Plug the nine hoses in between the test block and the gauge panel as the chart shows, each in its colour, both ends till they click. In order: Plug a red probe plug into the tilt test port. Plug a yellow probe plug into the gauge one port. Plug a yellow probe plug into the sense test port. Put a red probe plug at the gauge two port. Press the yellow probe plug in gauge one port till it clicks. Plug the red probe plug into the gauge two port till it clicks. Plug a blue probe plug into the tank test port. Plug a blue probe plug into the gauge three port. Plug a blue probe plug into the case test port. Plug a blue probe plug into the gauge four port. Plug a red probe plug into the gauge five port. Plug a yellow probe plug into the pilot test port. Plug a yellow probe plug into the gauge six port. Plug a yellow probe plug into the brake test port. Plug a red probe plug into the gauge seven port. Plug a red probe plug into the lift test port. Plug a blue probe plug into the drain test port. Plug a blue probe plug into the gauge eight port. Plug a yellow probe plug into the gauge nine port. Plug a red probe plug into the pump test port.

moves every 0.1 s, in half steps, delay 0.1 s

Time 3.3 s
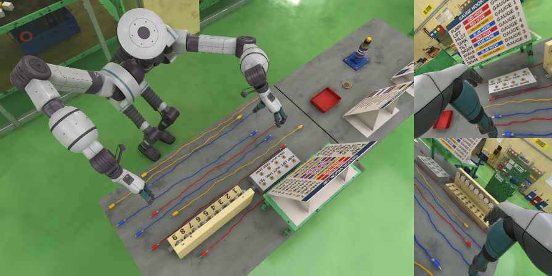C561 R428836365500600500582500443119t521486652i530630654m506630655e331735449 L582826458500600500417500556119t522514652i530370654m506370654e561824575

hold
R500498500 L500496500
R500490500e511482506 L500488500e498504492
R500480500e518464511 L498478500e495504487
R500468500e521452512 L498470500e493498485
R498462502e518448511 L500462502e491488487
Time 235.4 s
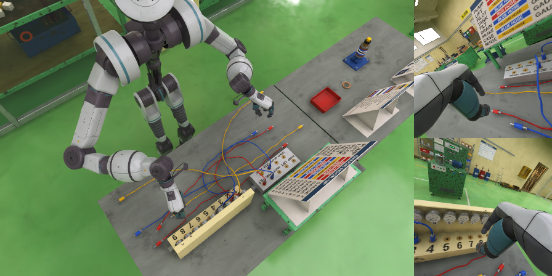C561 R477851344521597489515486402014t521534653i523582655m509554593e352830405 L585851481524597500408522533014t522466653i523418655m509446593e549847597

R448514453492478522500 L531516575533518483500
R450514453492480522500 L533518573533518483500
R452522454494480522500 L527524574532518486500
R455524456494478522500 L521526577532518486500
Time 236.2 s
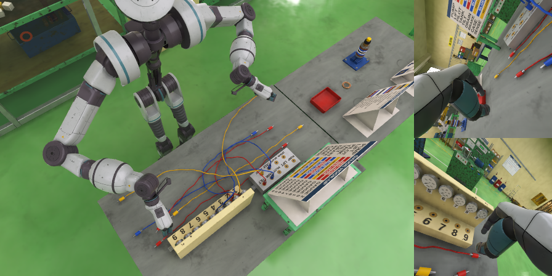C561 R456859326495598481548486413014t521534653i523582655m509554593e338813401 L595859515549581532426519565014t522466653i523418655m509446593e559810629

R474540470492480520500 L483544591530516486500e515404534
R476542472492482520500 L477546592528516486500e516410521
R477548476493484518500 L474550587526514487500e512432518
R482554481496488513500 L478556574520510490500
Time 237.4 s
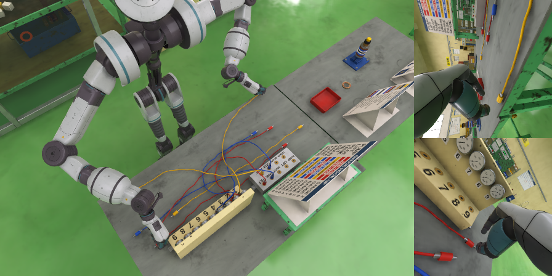C561 R447879315479594472567492426014t521534653i523582655m509554593e338813401 L590880546567560544441507580014t522466653i523418655m509446593e559788640

hold
hold
R502498500 L502498498
hold
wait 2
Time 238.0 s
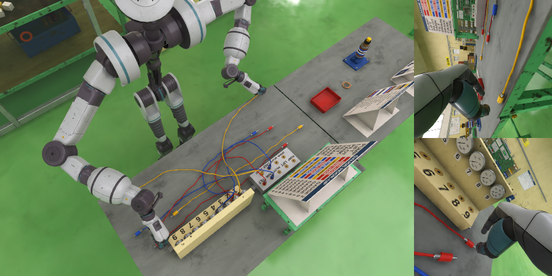C561 R447878315479594472567492426014t521534653i523582655m509554593e338813401 L590879545567560544441507580014t522466653i523418655m509446593e559788640

R496520501t500503500i500496500
R493542503i500496499
R493554503t501508499i502491498m500500498
R496548503t500502500i500499500m499500500
R498538500
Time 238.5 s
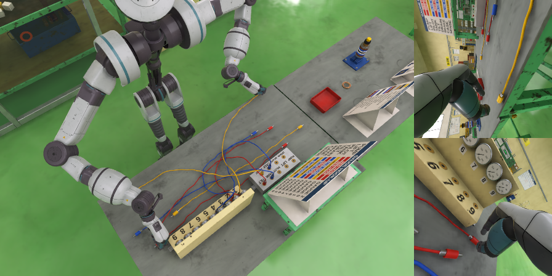C561 R446885316479594472567493426008t521537653i523577654m509554593e338816402 L590879545567560544441507580014t522466653i523418655m509446593e559788640

R500532502m500500501e507508503
R500518500
R498512500t501501500i500497500
Rt501505500i501494500
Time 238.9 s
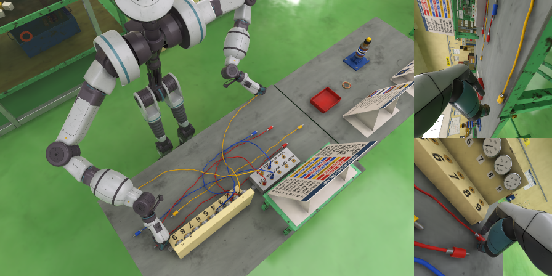C561 R446890316479594472567492426007t520538653i523578655m509554593e340818403 L590879545567560543441507580014t522466653i523418655m509446593e559789640

Ri501494500
Ri501494500
Rt502500500i500498499
Rt503506499i501493498m500500499
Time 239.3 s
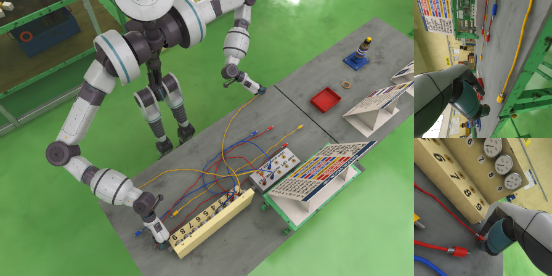C561 R446890316479594472567493426002t519541653i524573656m509554593e340818403 L590879546567560544441507580014t522466653i523418655m509446593e559789640

Rt504512496i502488495m500499496
Rt504517495i503484494
R497510496m500500496
R487506496i502486495m500500496
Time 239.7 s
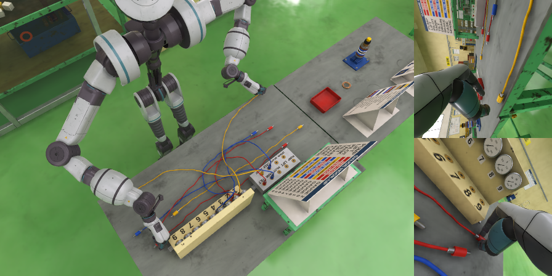C561 R446890316479594472566493426000t519542653i525570654m509554590e340818403 L590879546567560544441507580014t522466653i523418655m509446593e559789640

R475504499500498500500m500500496
R459502500500494500500m500500496
R449502502500490500500m500500496
R441502501500488500500
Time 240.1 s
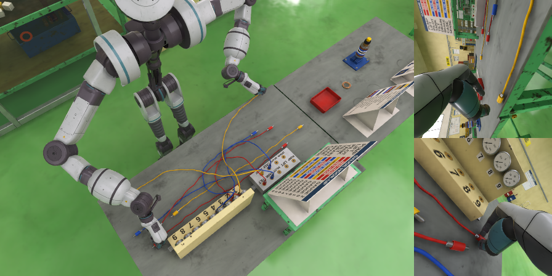C561 R442890316479594472568493427000t519543653i524571654m509554585e336815403 L590879545567560544441507580014t522466653i523418655m509446593e559788640

R445502500500488500500t503512497i502489497m500500498
R464502501t501504499i501496499m500500501
Rt500499500i500500499m500500502
Ri500500499
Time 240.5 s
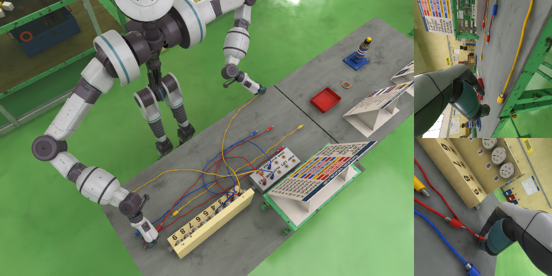C561 R432890316481593470573492432000t519542653i524571655m509554582e328807405 L590879545567560543441507580014t522466653i523418655m509446593e559788640

Rt500499500i500500499
Rt501499500i500501500
Rt500497500i499503500
Rt502492500i499508500m500500503
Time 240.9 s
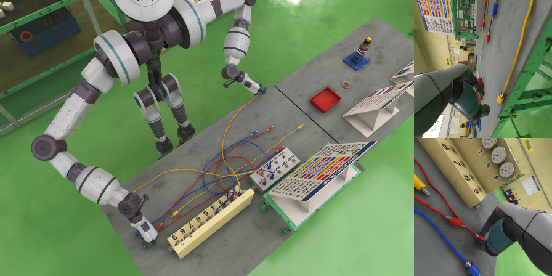C561 R432890316481594470573493432002t518541653i524573654m509554584e328806405 L590879545567560544441507580014t522466653i523418655m509446593e559788640

Rt503490500i499510500m500501504
Rt504490501i499507501m500501505
R500498500t504492501i500502500m500500503
R498480500t504493501m500500503
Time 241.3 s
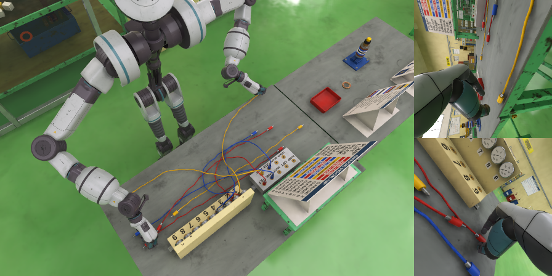C561 R432890316481594470573493432014t520534652i523582654m509555588e328806405 L590879545567560544441507580014t522466653i523418655m509446593e559788640

R500460500498500500500t503495501i500499500m500500503
R502456500491504508500t500501500
R505472503487508517500t498505500m500500502
R507488505482510522500t498506500
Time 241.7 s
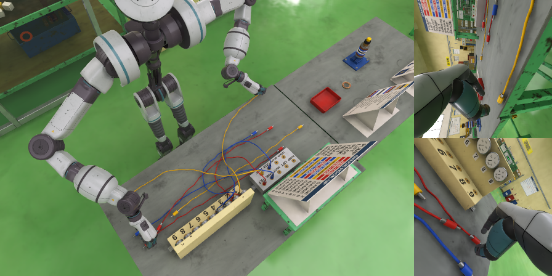C561 R432884316480593468572492431020t523528653i523582655m509555592e327804404 L590879545567560544441507580014t522466653i523418655m509446593e559788640

R507490503478510525500
R507494505476512525500
R507494505475512527500
R507494505475512527500
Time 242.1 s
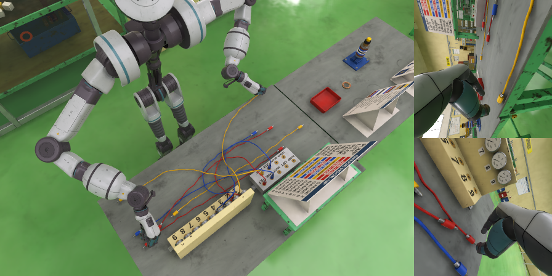C561 R432881316463583458568494427014t521534653i523582655m509554593e332811404 L590879545567560544441507580014t522466653i523418655m509446593e559789640

R509494504477512527500
R509494504477512527500e544540496
R507496503476510525500e542536494
R504498501483508518500
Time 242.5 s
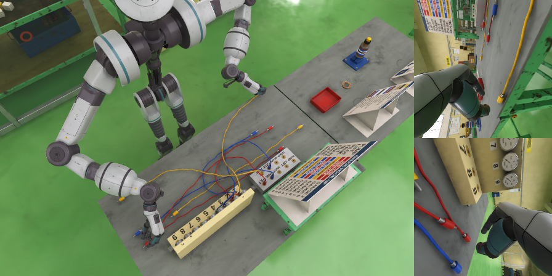C561 R433879317446568450563493423014t521534653i523582655m509554593e340820404 L590879545567560544441507580014t522466653i523418655m509446593e559789640

hold
R500496500
hold
hold
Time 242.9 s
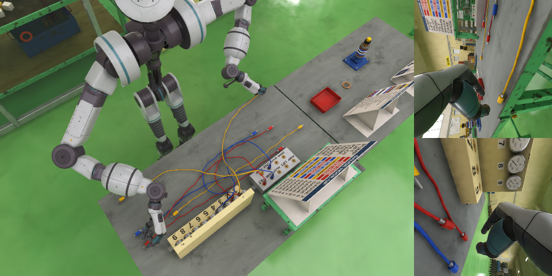C561 R433878317440560447561492421014t521534653i523582655m509554593e343823404 L590879545567560544441507580014t522466653i523418655m509446593e559788640

hold
R498518500500486500500t500501500i500498500 L502516498i500501500
R494536503500476500500i500499500 L502534498500502500500t499496500i500503500
R491552506500474500500t501506499i501493499m500500499 L502548500t500496499i500505499m500500499
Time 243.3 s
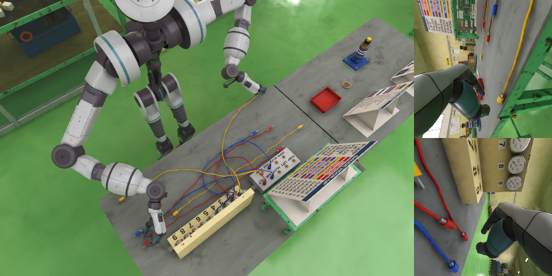C561 R433879317441560445563492423013t521534653i523582655m509554593e342822404 L590880545567560544441507580014t522466653i523418655m509446593e559789640

R493556505500480500500t500501500i500498500m499500500 L500552500500502500500t500500501i500501500m500499500
R496548501t500502500i500498500 L500546498500502500500t500499500i500501500
R500534500t500508498i501493498m500500498 L500534498t501495499i501505499m500500499
R502524500t499500500i500501500m500500501 L502524498t500499500i500500501m500500501e496512499
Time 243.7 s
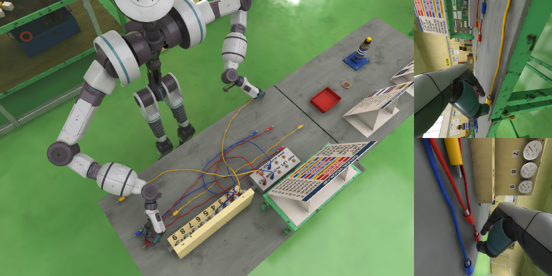C561 R432890317449559438573493432009t522537653i523578655m508554592e338822406 L590890545567560543442507581011t521464653i523421654m509446592e552799641

R500522500t500499500 L500520502t500497499i500502499m499500500
L498514500t500491498i501507498m500500497
R498514502t502498501i500502501 L498514502
Rt502501501i500498501 Lt502485496i503515496m500500496
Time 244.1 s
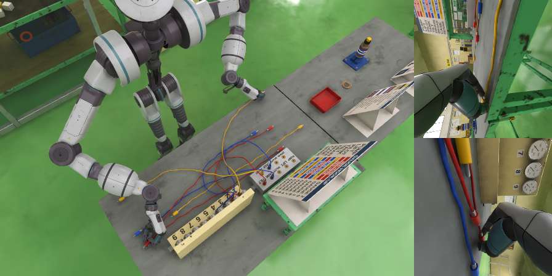C561 R432892317449559437573492433005t519540652i524577654m508554593e339823407 L590892545568559543442508581005t521460652i524423654m508445592e551802641

Rt502502501 Lt503482494i504522493m500500496
Rt502503501i500496500 Lm500500496
Rt502504501i501494500 Lt503481493i504523492m500500496
Rt502505500i501493500 Lt503480493m500500496
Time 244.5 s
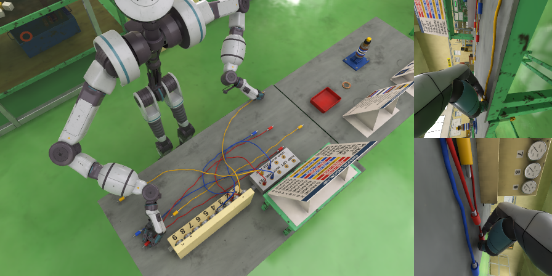C561 R432892317449559437573491433004t519541653i523576655m508554593e339823407 L590892545569559542442509581001t521456652i524424654m509445586e551802641

Rt503506500i501494500 Lm500500496
Rt503510497i502489496m500500498 Lm500500496
R499514496504500501500t504518493i503481492m500499496
Rt505526490i505473488 Li504523491m500499497
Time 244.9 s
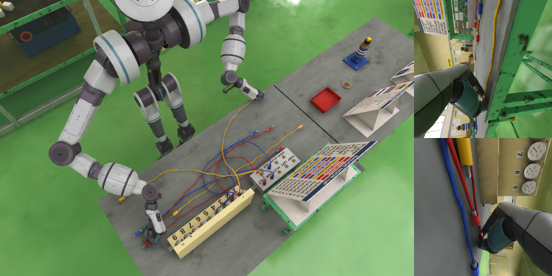C561 R432892317449559437573491433001t519543654i523575656m508554593e339823407 L590892545569559542442509581000t521456652i524424654m509445582e551802641

R498512498t505524491i505473489m500500496 L502510500
R498500500m500500496 L502500500
R498490500504500501500m500500496 L500488500
R500488500m500500496 L502486500
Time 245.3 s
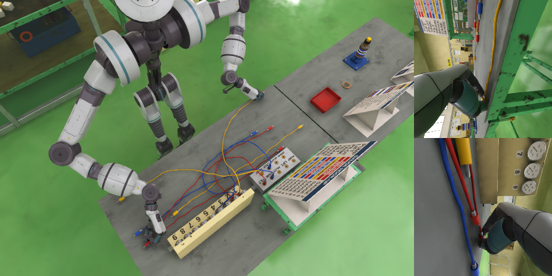C561 R432892317450559437574491433000t520545653i524574655m508554588e339823407 L590892545568559542442508581000t521455652i524425654m509444579e551801641

R500490498t504521492i504477491m501500496 Lt502483494i503519493
Rt503514496i502484495m501500496 Lt501490497i502512496m500500499
Rt503510497i501488496m500500496 Lt501493498i501509498
Rm500500497
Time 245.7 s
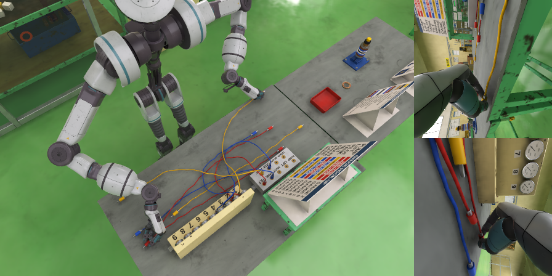C561 R432890317449560438574492433000t520545653i525574655m509554583e338822407 L591890545568560543442507581000t521455652i524426654m509444579e553799641

Rm500501497
Rt502512496
R498506502 L498502502
hold
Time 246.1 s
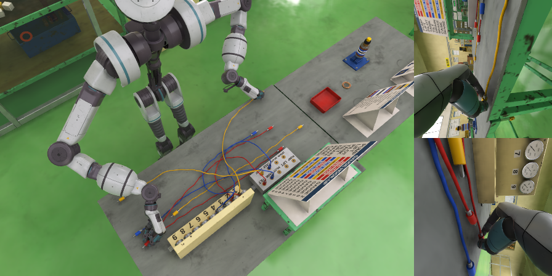C561 R432890317449560438574492433001t521543653i524574655m509555579e338822407 L591890545568560543442507581001t521456652i524425655m509444578e553799641

hold
R500502500 L500502500
hold
hold
R506464509498502492500e491484496 L491474496496500503500
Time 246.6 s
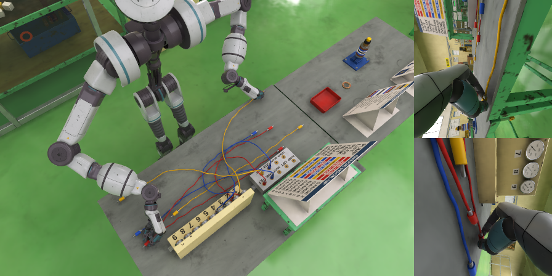C561 R432890317449560438574492433001t520543653i524574655m509555579e338822407 L591891545568560543442507581001t521456652i524425655m509444578e553799641

R512424520495506485500e482472493 L484446491491498504500
R517394527494508479500t502514496i502487496m500501500 L482428479485496505500t502491498i502510497m500500501
R517402533495510476500t502516495i502485495 L484432469483494507500t502489497i502513496e529460492
R521404535495512473500t503519494i503483494 L503432440482494510500t502486496i502515495e524486487
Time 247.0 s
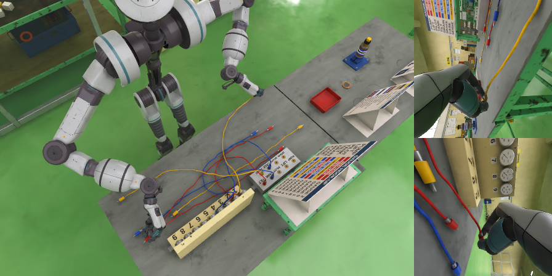C561 R435875321454563438570482430001t520543653i524573655m509556579e335817406 L588880542565565539441512580001t521456652i524426655m509444578e556792641

R523410534496516468500t503521493i503480493 L520436415480494512500t502488496i502512496e518518476
R526418538497516466500t503523492i504478492 L530442401478494514500t502486495i502514495
R528416539499516464500t503525491i504476491 L529442397474494515500t502488496i502512496
R529424545499514464500t504525491 L521448400474494515500t502486496i502514495
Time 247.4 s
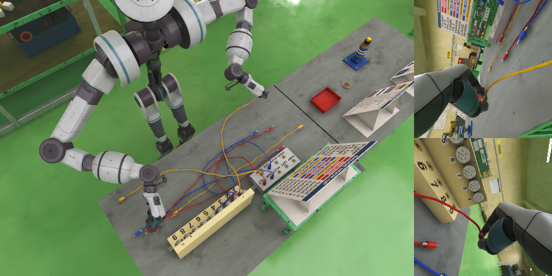C561 R440857328464571440557466425000t520544653i524573655m509556579e332815406 L591868525557576531436517575000t521456652i524426654m509444579e560794637

R531424547499514464500e511516502 L515446399472494516500t503484495i503517494e504574456
R534432548501514461500e517524503 L508450405473494517500t503481494i503519493e505570452
R538438550503514461500e524534506 L499456413473494517500t503479492i504521492e501566453
R540446551503514461500e530542508 L493462420473496517500
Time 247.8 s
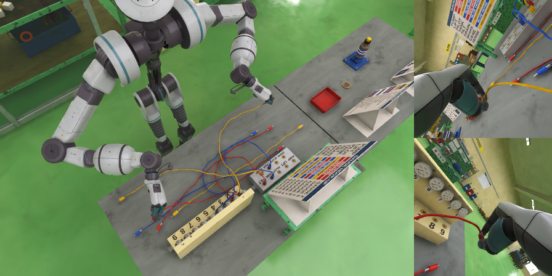C561 R448843338479579443538453420000t520544653i524573655m509556579e334818407 L593858505546586520430522568000t521456652i524426654m509444579e561809629

R541450553503514463500e539548511 L486464425473496517500t503482493i503519493
R543460553503514463500e545556514 L480470430473494519500t503480493i503521492
R544462550505514462500e550558515 L477472433471494520500
R546472550507514462500t504523492i504478492e554562518 L474480438473494519500t503482494i503518493
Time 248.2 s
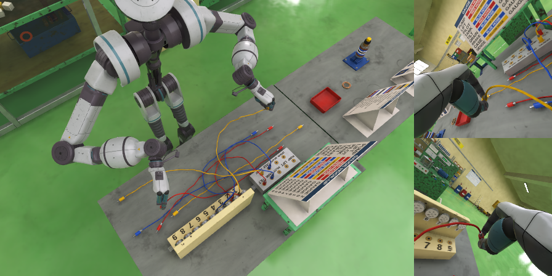C561 R457833349496584446516447417000t520544653i524573655m509556579e341827409 L590851489534594504424525560000t521456652i524426654m509444579e560822618

R546478548509512462500t504525491i504476491e559564521 L472482442474494521500t503485495i502515494
R548488546509512462500t504523492i504478492e562566527 L467488447474496521500t502492498i501509497m500499499
R549498541511514463500t503517495i502485495m500500499e565564530 L466494452472494524500t503490497i502510497
R550504537511514463500t503513496i502488496e566562534 L463496458472494524500t503487496i502513496
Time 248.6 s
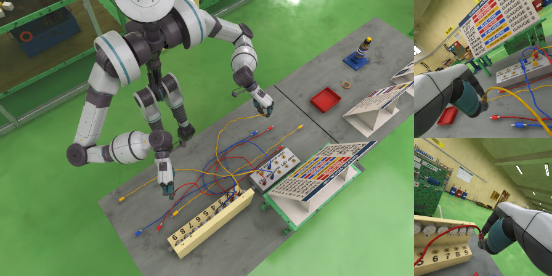C561 R467830359515586451495451413000t520544653i524573655m509556579e352840414 L583849477520597488418523553001t521456652i524426654m509444578e557833609

R549510533514514465500t503512497i502489497e564558538 L465502464474494525500t502492498i501508498
R548524527516514464500t503514496i502488496e561558543 L462510473476494525500t502491497i501509497
R549524521516514464500t503513496i502489497e560552545 L464508474474494525500t502492498i501508498m500501501
R547538513516516468500t503514496i502487496m500500501e557550550 L469518475474492525500
